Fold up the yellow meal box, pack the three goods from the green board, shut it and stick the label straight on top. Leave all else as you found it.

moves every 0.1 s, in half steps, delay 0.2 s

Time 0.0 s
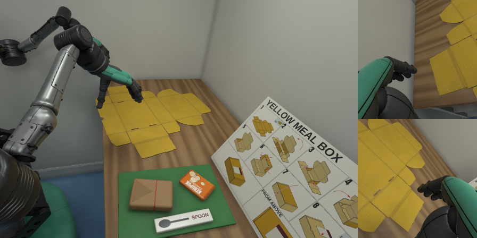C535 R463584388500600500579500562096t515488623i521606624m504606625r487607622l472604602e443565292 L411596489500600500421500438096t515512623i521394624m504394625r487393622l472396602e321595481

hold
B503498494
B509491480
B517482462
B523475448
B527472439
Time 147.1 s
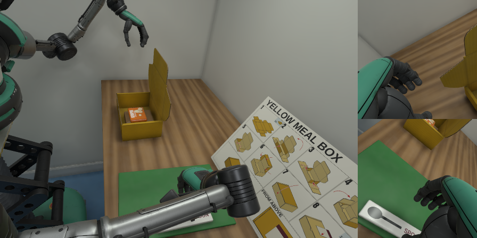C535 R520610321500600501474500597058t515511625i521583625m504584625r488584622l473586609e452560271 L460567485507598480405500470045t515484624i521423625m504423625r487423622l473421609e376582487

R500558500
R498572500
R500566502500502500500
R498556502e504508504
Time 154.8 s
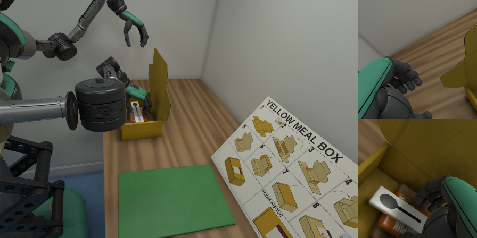C535 R472620431500600500595500531053t515513624i521580625m504580625r487580621l472583610e467558341 L460568485507598480405500470045t515484624i521423625m504423625r487423622l473421609e376582487

Rr500501501
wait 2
Re500518500
Re501550494
R500500500e499574492
R500498500e494582495
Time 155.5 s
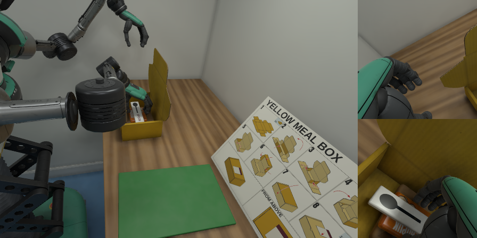C535 R472619431500600500595500531054t515512624i521581625m504581625r487582622l472583610e467563341 L460568485507598480405500470045t515484624i521423625m504423625r487423622l473421609e376582487

R500498500502502500500e488582497
Re480580500
Re474578504
R498500500e469576507
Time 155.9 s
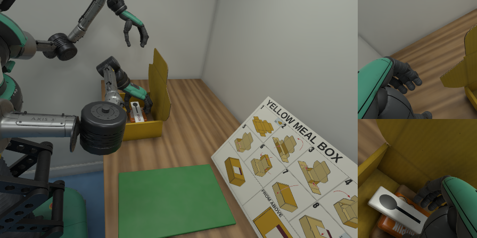C535 R472619431500600500595500531054t515512624i521581625m504581625r487582622l472583610e464579340 L460568485506598480405500470045t515484624i521423625m504423625r487423622l473421609e376583487

R498500500e465574511
R500498500e463566513
Re473542510
hold
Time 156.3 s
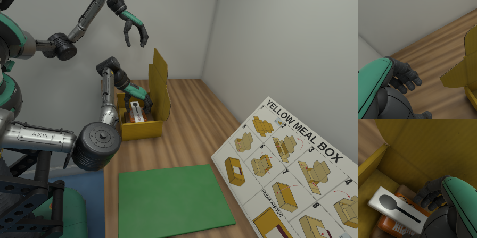C535 R472619431499600500595500531054t515512624i521581625m504581625r487582622l472583610e457595342 L460568485507598480405500470045t515484624i521423625m504423625r487423622l473421609e376583487

hold
hold
R503458488e523464494
R505422472e544428480
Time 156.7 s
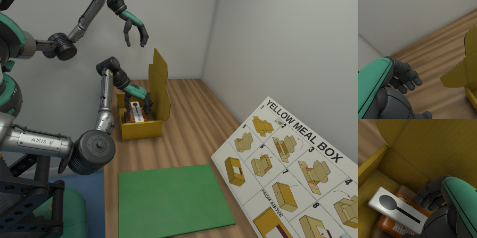C535 R472619431500600500595500531054t515512624i521581625m504581625r487582622l472583610e456597342 L460567485507598480405500470045t515484624i521423625m504423625r487423622l473421609e376582487

R510420441e551422449
R514446411t500498500i500503500m500503500r500503500l500503500e540454417
R521464400510500505500t500497500e522490394
R525476404521500508500e507514380 L507498495t500499500r500501500l500501500
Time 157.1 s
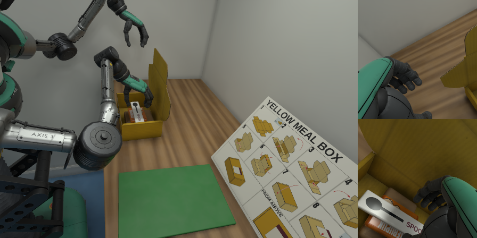C535 R473608425500600500595499531054t515512624i521581625m504581625r487582622l472583610e463586337 L460568485507598480405500470045t515484624i521423625m504423625r487423622l473421609e376582487

R527484406529500511500e491522365 L538496477500502502500t500495500i500503500m500501500
R527488406535500513500 L572494457500506504500t500498500i500502500
R531488406537500515500 L586490438500506504500t500495500i500503500m500502500
R533492409537500515500 L581496425500506504500t500498500i500503500m500502500r500503500l500502500
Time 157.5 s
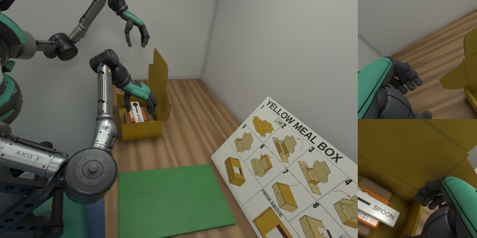C535 R478602403495598517595499531060t515509624i521584625m504584625r487585622l472586610e463588304 L465567482505598480404499471042t515481624i521425625m504424625r487424622l473422609e384581485

R535490421537500513500 L566502416t500496500i500505500m500505500r500505500l500504500
R538490433537500513500 L553508409500502500500t500497500i500505500m500505500r500505500l500504500
R543488450537500513500e446470411 L535518405t500497500m500505500r500505500l500504500
R549484466539502514500 L527524402t500494499i500503499m500501499r500506500l500507500
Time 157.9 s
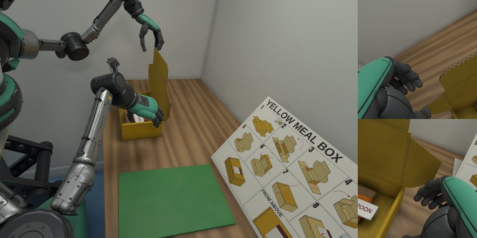C535 R485599387486589543595500531060t515509624i521584625m504584625r487585622l472586610e451587277 L481567466502598479403496474034t515478624i521429625m504428625r487427622l473425609e397578478

R558480481539502516500 L528528410498500502500t499500500i500502500m500502500r500502500l500501500
R565478492537502515500 L535526423497500506500t500497500i500504500m500504500r500505500l500505500
R570478503537502513500 L540524435497500510500r500505500l500505500
R569478512537502515500 L537522445497500512500t500497500i500504500m500504500r500504500
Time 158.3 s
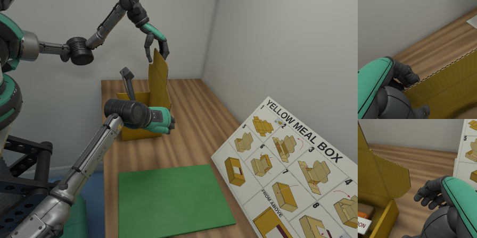C535 R495595381477572565595502531060t515509624i521584625m504584625r487585622l472586610e445584269 L487572446501598479403495475027t515474624i521433625m504431625r487432622l473429609e404580471

R570482525537502517500 L523514466497500508500t500497500m500504500
R573484539534504519500 Lt500497500
R578486551532504521500 Lt501490498i500505499
R577488557528504521500 Lt502479493i499511496m500505498r500503500l500503500
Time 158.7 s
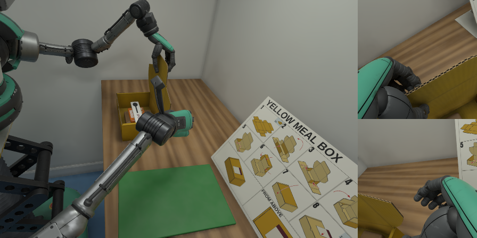C535 R510590385471549582595505531060t515509624i521584625m504584625r487585622l472586610e449592278 L493576437494597477404488475019t515471624i521437625m504437625r487437622l473435609e410579465

R549494539519502514500 Lt502478492i499512496m500505498r500505500l500506500
R517498516 L500498500t499507503i500495502m500499501r500499500l500500499
Lt498513505i501493503m500496502l500498500
Lt498512504i501494502m500500502r500504500l500504500
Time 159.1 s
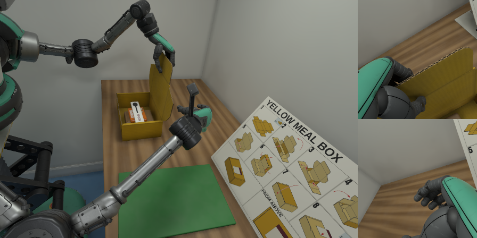C535 R523587394467531589594511531060t515509624i521584625m504584625r487585622l472586610e454597290 L493576437494597477404488475000t516458621i520444623m504442623r487440622l472439609e410579465

Lt500504500i500498500m500504500r500505500l500505500
Lm500505500r500506500l500506500
Lm500506500r500506500l500505500
R500500500 Lt500499500m500505500l500505500
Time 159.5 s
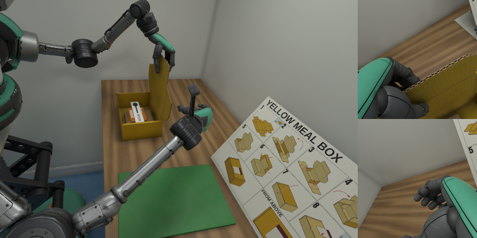C535 R522587394467531589595511531060t515509624i521584625m504584625r487585622l472586610e454596290 L493575437495597477404489475016t515470625i521437626m504441626r487442622l472441609e410579465

Lt500499500m500506500r500504500
Lt501487497i500507498m500503498r500500499l501500500
Lt500497500i500502500m500502500r500501500l500501500
Lt500501500i500503500r500501500
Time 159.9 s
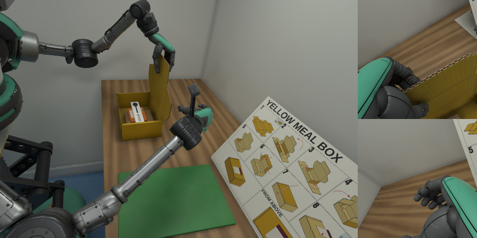C535 R522587394468531589595511531060t515509624i521584625m504584625r487585622l472586610e454597290 L493575437495597477404489475010t515469624i521438625m504448626r487448622l472446609e410579465

Li500502501m500499500
Li500504500
Li500504500m500499500
Li500505500
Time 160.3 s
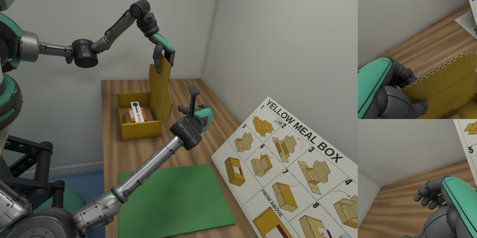C535 R522587394468531589595511531060t515509624i521584625m504584625r487585622l472586610e454597290 L493575437495597477404489475007t515467624i521442625m504449625r487449622l472447609e410579465

Li500505500
Lt500494499i500502499m500502499
Lt502481494i499508496m500506497
Lt500498500i500501500m500501500r500501500l500501500
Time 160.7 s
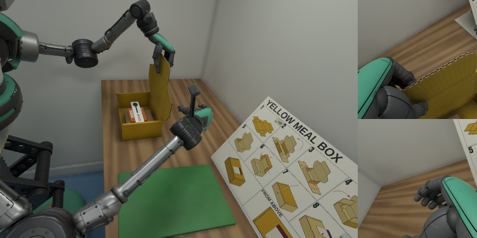C535 R522587394468531589595511531060t515509624i521584625m504584625r487585622l472586610e454597290 L493575437494597477404489475004t515467624i521448625m504448625r487449622l472447609e410579465

Lt501489496i500508497m500503498r500504500l500504500
Lt503477490i499515494m501507496
Lt504469485i499517491m501509495r501505498
Lm501508496r501506497
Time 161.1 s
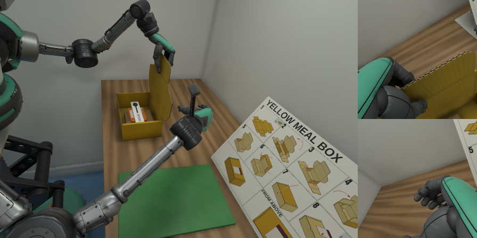C535 R522587394468531589595511531060t515509624i521584625m504584625r487585622l472586610e454597290 L493575437495597477404489475000t515464624i521449625m504449625r487450622l472449609e410579465

Li501518492m500508496
hold
hold
Li498517491
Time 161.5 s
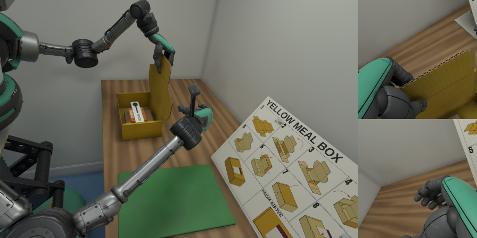C535 R522587394468531589595511531060t515509624i521584625m504584625r487585622l472586610e454597290 L493575437495597477404489475000t515463623i520450625m504450624r487452622l472451609e410579465

hold
hold
hold
L500498498
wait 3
L500502498
L500508498
L498514498
L498516498t503469485m502507497r502506497
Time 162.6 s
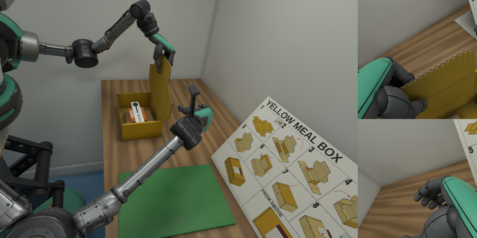C535 R522587394468531589595511531060t515509624i521584625m504584625r487585622l472586610e454596290 L493575437495597477404489475000t516463623i521451625m503451624r487452622l472451609e410579465

L500518498
L500520500
hold
Lt502469485m500506497r501504498
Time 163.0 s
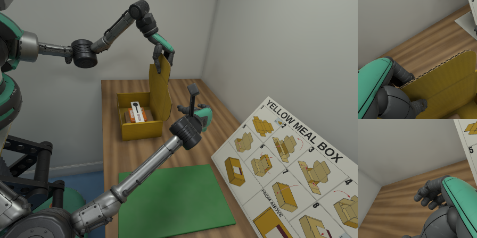C535 R522587394468531589595511531060t515509624i521584625m504584625r487585622l472586610e454596290 L493576437496597477404490475000t516463623i521451625m504451624r487452622l472451609e409580465

R502500500 L502520498
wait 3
L504522500499500506500
L510522501497500508500
L512522503497500510500t503469485i498516492m501507496
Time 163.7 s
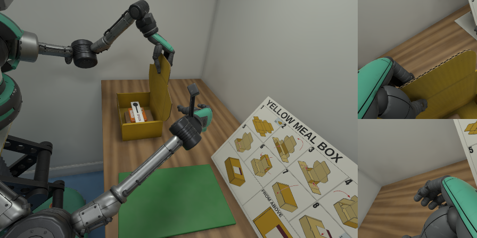C535 R522587394468531589595511531060t515509624i521584625m504584625r487585622l472586610e454597290 L493576437495597477404489475000t516463623i521451625m504451624r488452622l472451609e410579465

L512522503497498510500
L508522501499498508500
hold
hold
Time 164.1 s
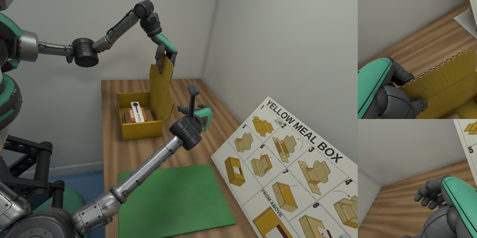C535 R522587394468531589595511531060t515509624i521584625m504584625r487585622l472586610e454597290 L495576438491596475404484475000t516463623i520451624m506451624r488452621l472451609e412577464

R489506535508502503500
R472510564518502506500
R444508543520504504500e477526488
R421496503518506500500
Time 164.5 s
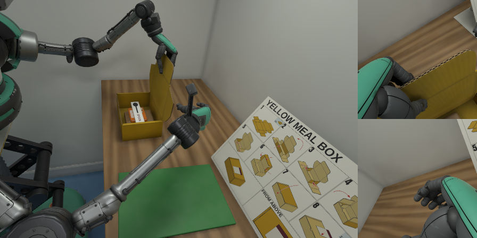C535 R519588401468525591595511531060t515509624i521584625m504584625r487585622l472586610e453599293 L495576438490596475404484475000t516463623i520451624m506451624r488452621l472451609e412577464

R411490506513510493500
R414488536509510489500t500501500i500497500m500497500r500498500l500498500
R438488566506510482500t501502500i500498500m500499500r500495500l500495500
R464492579506510480500t501510499i500495500m500497500
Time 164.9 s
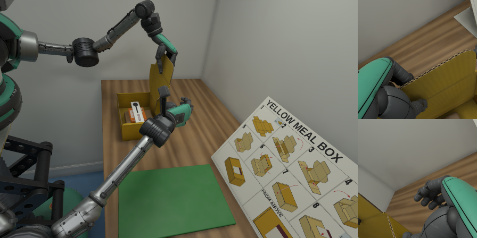C535 R503586404475518595597504525054t514515624i521583625m504583625r487584622l472586610e446602285 L495576437490596475404484475000t516463623i520451624m506451624r488452621l472451609e412577464

R488496565505508484500t502518497i499491499m500495499 L502522498
R500498542503506490500t502519496i499489499m500494499r500496500l500497500
R507500529501504494500t502512497i500493499r500495500l500496500 L500522498
R510502523501502494500t501505500m500496500r500495500l500496500
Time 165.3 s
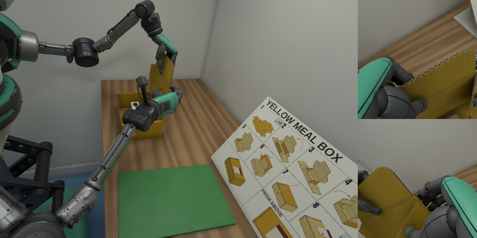C535 R498585417482517597598492520033t515528622i521574625m504578624r487579622l472581610e445611297 L495576438490596475404484475000t516463623i520451625m506451624r488452621l472451609e412577464

R508502519t500497502i500501501r500494500l500494500
R507502513500502498500t500497502i500501501m500498501r500495500l500494500
R507504511500502498500t500500501i500499500m500498500r500495500l500495500
R507504511500500496500i500498500l500497500
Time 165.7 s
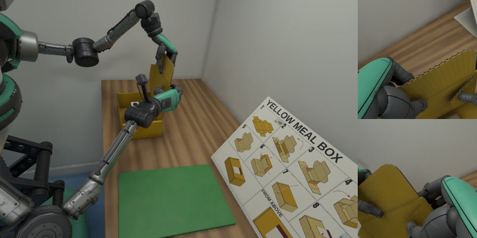C535 R499585420483517597598489519029t515529623i521572625m504574624r487573622l472575610e445612300 L495576438490596475404484475000t516463623i520451625m506451624r488452621l472451609e412577464

R505504509t500504499i500497500m500497500r500497500l500498500
R501502506500500498500t500505499i500497500l500498500
R500502504t500506498i500497499m500497500r500498500l500498500
R498502502t500508498i500496499m500497500r500498500
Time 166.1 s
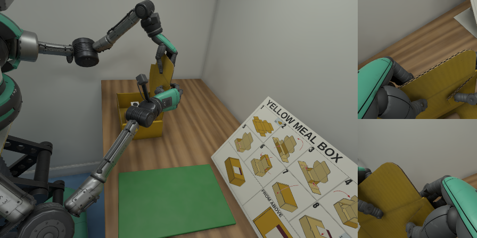C535 R500585422484517597597487519027t516529623i521570625m504572625r487568622l472571610e445612302 L495576438491596475404484475000t516463623i520451625m506451624r488452621l472451609e412577464

R498504502500498500500t501508498l501498500
R498504502t501508499i500497500m500498500
R498504500t501508498i500497499m500498499r500499500l500498500
R498502500t501509497i500496499m500497499r500498500
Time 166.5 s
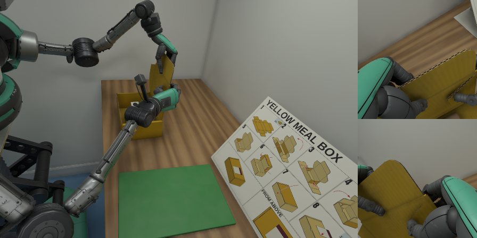C535 R498585422483517597597486520017t516534622i521565624m504568625r487566622l473568610e445613301 L495576438491596475404484475000t516463623i520451625m506451624r488452621l472451609e412577464

R498502502t501509497i500496499m500497499r500498500l500498500
R498502500t500509497i500497500
R498502500500498500500t501509497i500496499m500498500r500499500
Rt501509497i500494499m500498500r500498500l500499500
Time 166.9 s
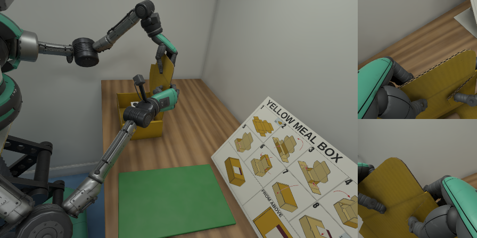C535 R497586422483517597597486520010t516539621i521562624m504565623r487564622l473566610e444613301 L495576438491596475404484475000t516463623i520451625m506451624r488452621l472451609e412577464

Rt501509497i500492498m500497500l500499500
Rt500508498i500493498l500498500
Rt500505499i500494499r500498500
Rt500508497i499492498
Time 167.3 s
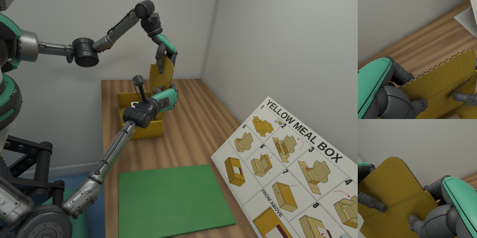C535 R497586422482517597597486520007t516541621i521562624m504562623r487562622l473565610e445613301 L495576437490596475404484475000t516463623i520451625m506451624r488452621l472451609e412577464

Rt501512495i499490497m500499500
Rt501515493i499488496m500498499
Rt501513495i500490497
Rt501514494i500488496
Rt502517492i500486495m501498499
R502508502t502518491
R502512502t502521490i499483494m500496499r500499500l500498500
R502518502i499482493m500495499
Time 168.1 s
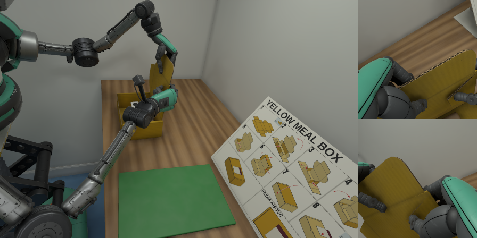C535 R497586422482517597597486520005t517542621i521563625m504561623r487561622l473563610e444613301 L495576437490596475404484475000t516463623i520451625m506451624r488452621l472451609e412577464

R502520502t501522490i499481493r500499500
R504520502m500494498r500499500l500499500
Ri499479492r500499500l500499500
R504520502
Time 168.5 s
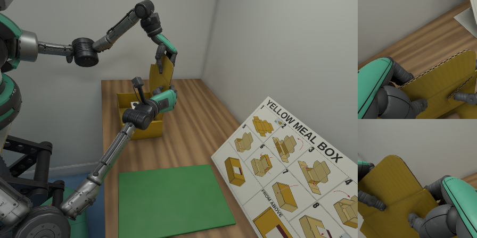C535 R497587421482516597597485520003t519544621i521563625m504560624r487559622l472561610e444613300 L495576437491596475404484475000t516463623i520451625m506451624r488452621l472451609e412577464

hold
Rt497521490
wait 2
R504520504 L500512498t501484494i499508496m499504498r500502499
Rt495520489 L498502504500500502500t500499500i500501500m500501500r500501500
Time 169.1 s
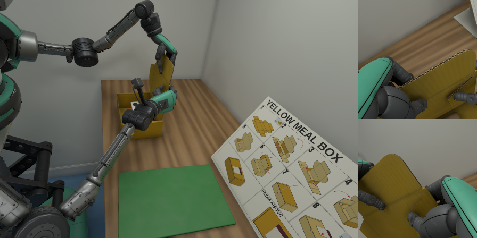C535 R496587421482516597597485520003t520544621i521563625m504560624r488559622l472561610e444614300 L495576437491596475404484475000t516463623i520451625m506451624r488452621l472451609e412577464

L489494533496498498500t500501500i500499500m500499500r500499500l500499500
R506522505 L476486568495496491500t500502500i501499500m500499500r500499499l500498500
L467486591493494489500t500502499i500499499m501499499r500498500l500497500
L467492597493494489500t500503500i500499499m501499499r500498499l500496500
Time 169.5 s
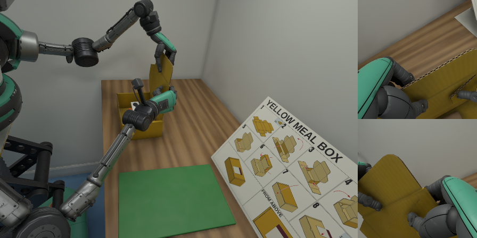C535 R497587421482516597597485521003t520544621i521563625m504560624r488559622l472561610e444614300 L492574443493596474404486474002t516465624i521448625m505448625r487449622l472450609e409578467

R504522502t493520490 L472500604493494493500t499508501i500489500m500492499r500488500l499489500
L478508610490494497500t499513501i500481499m500484500r499477500l499482500
L486516611490494499500t499516501i500480500m498483500r501479499l500482501
L494522610490494497500t500518500i500482500m499484500r501483499l500482501
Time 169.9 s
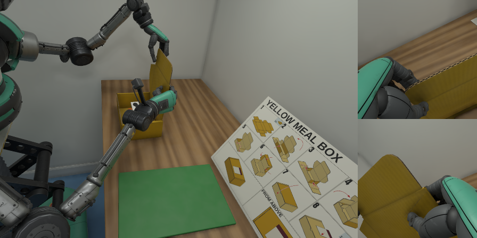C535 R497587421482516597597484520003t520544621i520563625m504560624r488559622l472561610e444614300 L486573464500595468405490471019t515473624i521437625m506439624r487436622l471438609e399581475

L504540603486496495500t500515500i500486501m499484501r501488500l500485500
Rt492519490i500478491 L514562590484496495500t500508500m499487501r500491500l501490499
L519586554484498495500t500502500l501492499
L520594520486498495500
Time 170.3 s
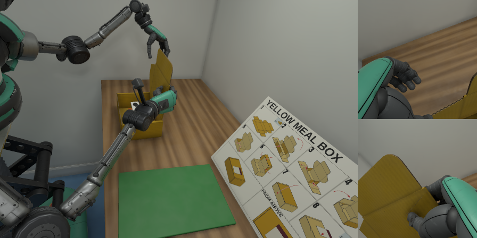C535 R497587421482516597597485520003t520544621i522563625m504560624r488559622l472561610e444614300 L486581485503591459405490469059t515491624i521417625m505418625r487417622l472418610e395582478

Rt490519490i497479491m501494498 L514566501492498497500
L506526501
hold
hold
